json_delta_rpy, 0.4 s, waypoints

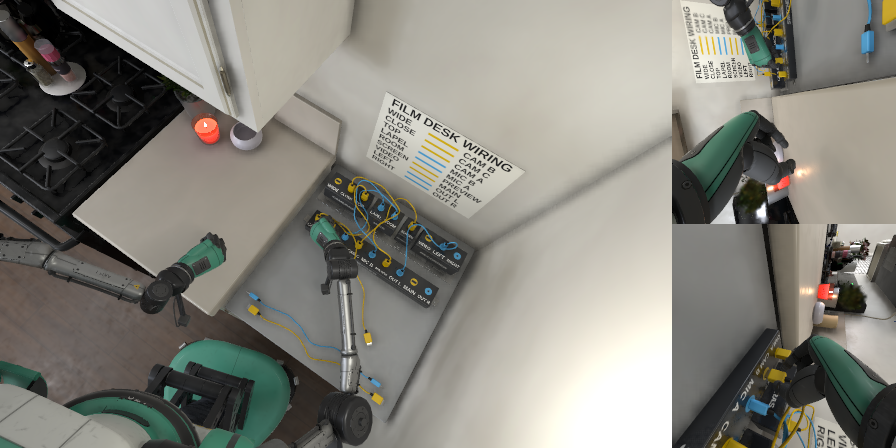R 650 -247 61, 71 -21 -67, 25 97 -4, 5, tips 15 33 123, 15 62 125, 7 45 63, -10 44 56, -22 42 50. L 475 48 134, 61 43 -67, -58 82 0, 10, tips 15 -29 124, 15 -64 126, 6 -44 74, -10 -40 66, -21 -39 59. Base. Camera 285 -280 1028, 36 2 -93, 27 -96 8

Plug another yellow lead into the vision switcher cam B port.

{"right": {"position": {"x": -0.5, "y": -3.9, "z": -9.9}, "rotation": {"roll": -0.1, "pitch": 0.4, "yaw": 0.0}, "grip": 0.00, "thumb": {"thumb_x": 3.6, "thumb_y": 29.2, "thumb_z": -12.8}, "index": {"index_x": 6.0, "index_y": -29.8, "index_z": -14.0}, "middle": {"middle_x": 0.0, "middle_y": 0.1, "middle_z": 0.2}, "ring": {"ring_x": -0.1, "ring_y": 0.1, "ring_z": 0.1}, "little": {"little_x": 0.4, "little_y": 0.0, "little_z": 0.0}}, "left": {"position": {"x": 1.1, "y": -0.8, "z": -0.5}, "rotation": {"roll": 0.1, "pitch": 0.1, "yaw": 0.0}, "index": {"index_x": -0.5, "index_y": -0.3, "index_z": -0.2}, "middle": {"middle_x": -0.1, "middle_y": 0.0, "middle_z": -0.2}, "ring": {"ring_x": -0.1, "ring_y": -0.8, "ring_z": -0.9}, "little": {"little_x": -0.2, "little_y": -0.5, "little_z": -0.3}}, "base": {"forward": 0.0, "left": -0.2, "turn_left": 0.0}}
